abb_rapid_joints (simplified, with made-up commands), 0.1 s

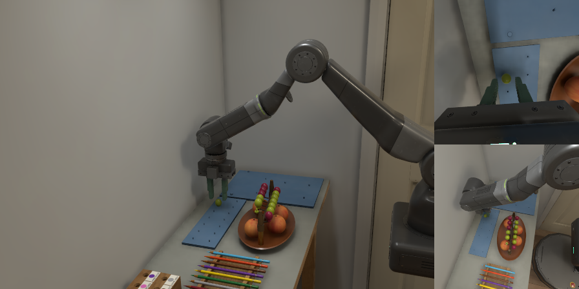R joints -4 60 60 0 60 93, 699 -25 47, 0 0 -100, -100 -2 0, 34. Torso joints 457. Camera 183 1209 703, 36 -87 -34, -93 -37 -5
MoveAbsJ [-3.6,60.1,60.0,0.1,59.8,92.6], v10, fine, tool0;
g_MoveTo 34.3;
Set_torso [457.1];

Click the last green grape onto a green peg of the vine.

MoveAbsJ [-3.6,61.5,60.1,0.2,58.2,92.6], v100, fine, tool0;
